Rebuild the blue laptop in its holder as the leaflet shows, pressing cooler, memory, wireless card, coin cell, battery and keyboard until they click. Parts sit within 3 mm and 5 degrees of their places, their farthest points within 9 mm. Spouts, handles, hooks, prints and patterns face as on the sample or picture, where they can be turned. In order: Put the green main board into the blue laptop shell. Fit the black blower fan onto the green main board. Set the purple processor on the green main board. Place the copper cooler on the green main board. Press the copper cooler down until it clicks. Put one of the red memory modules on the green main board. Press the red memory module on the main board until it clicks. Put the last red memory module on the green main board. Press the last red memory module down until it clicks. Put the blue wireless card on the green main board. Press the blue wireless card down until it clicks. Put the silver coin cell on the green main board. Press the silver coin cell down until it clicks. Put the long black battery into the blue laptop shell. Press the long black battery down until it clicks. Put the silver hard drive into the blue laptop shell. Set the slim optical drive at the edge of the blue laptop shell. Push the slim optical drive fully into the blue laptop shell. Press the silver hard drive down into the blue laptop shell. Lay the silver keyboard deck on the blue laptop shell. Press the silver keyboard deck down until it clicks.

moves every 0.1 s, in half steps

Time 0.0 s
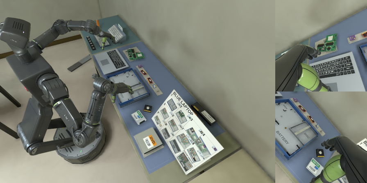C551 R473683391500600501572500570096t515488623i521606624m504606625r487607622l472604602e429687328 L440674513500600501428501430096t515512623i521394624m504394625r487393622l472396602e352641527

R497498501 L497498501
B503500497
B510499489
B519498479
B529497468
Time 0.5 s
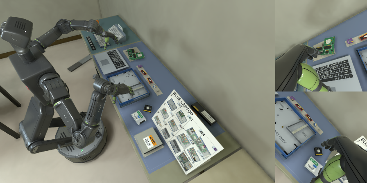C551 R474683389500600501574499567096t515488623i521606624m504606625r487607622l472604602e430687328 L446673512500600501426501433096t515512623i521394624m504394625r487393622l472396602e359641528

B539497459
R504500505 B546496451
B551494444
B555493439
B558493436
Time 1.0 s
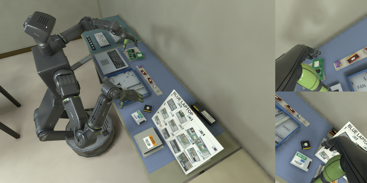C551 R488683378500600501585500552096t515488623i521606624m504606625r487607622l472604602e432688327 L483674504500600501415501448096t515512623i521394624m504394625r487393622l472396602e401641537

B559493436
B558492437
B556493438
B551494444
B547495449
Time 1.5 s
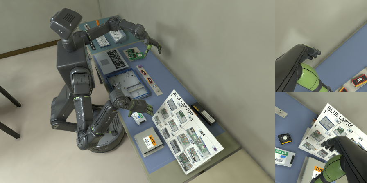C551 R502683360500600501596500529096t515488623i521606624m504606625r487607622l472604602e434688325 L530674483500600501404500471096t515512623i521394624m504394625r487393622l472396602e453641536

B540496457
L494496501 B531497466
B522498475
B513499486
hold
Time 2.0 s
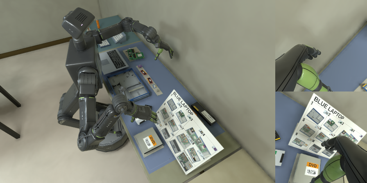C551 R506683351500600501598500519096t515488623i521606624m504606625r487607622l472604602e435688324 L545674471500600501402501481096t515512623i521394624m504394625r487393622l472396602e479641531

hold
hold
hold
hold
hold
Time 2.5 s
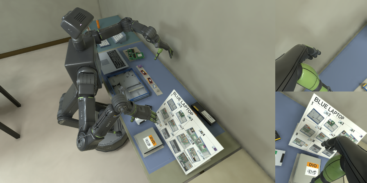C551 R506683352500600501598500519096t515488623i521606624m504606625r487607622l472604602e435687323 L545674472500600501402501481096t515512623i521394624m504394625r487393622l472396602e479641531

hold
hold
hold
hold
L499498502i501500500m501500500r500516501l500505502
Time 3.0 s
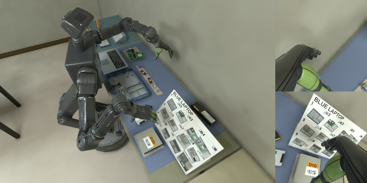C551 R506683352500600501598500519096t515488623i521606624m504606625r487607622l472604602e435687323 L545674472501600501402501481096t515512623i521394624m504394625r487394622l472396602e479641531

R499498502 Li502500500r500543492l502529507
Li502500500m502500500r502562465l506558491
Lr503547448l507558463
Ll505532455
Ll501507470
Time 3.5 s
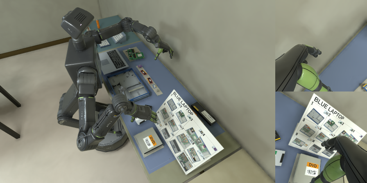C551 R506683352500600501598500519096t515488623i521606624m504606625r487607622l472604602e435687323 L545674472501600501402501481096t515512623i523394624m506394625r490460574l479462573e479641531

Ll500499487
R498498503 L496498502t500497501i501504501m500504500r500500495l500500494
R499508516500488500500 L484506521500492500500t500488501i500515501m500512500
R500522533500472500500 L467518543500480500500m500512500l500500499
R501530546500466500500 L454526563500472500500t500488500i500511500m500512500
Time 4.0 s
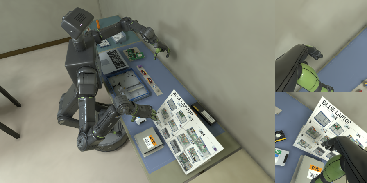C551 R506687356500600501595500532096t515488623i521606624m504606625r487607622l472604602e435688324 L541677478501600501404501471079t515501624i523409625m506405625r490460566l478461559e478642535

R501532549500464500500 L445532576500466500500t500489500i500511500m500512500
R500532548500462500500 L441536581500464500500t500487500i500512500m500512500
R501532546500462500500 L439538582500462500500t500487500i500511500m500512500
R502532544500464500500 L440536580502462501500t500489500i500512500m500512500
R501532546500464500500 L439536582502462501500t500490500i500510500m500512500e460488550
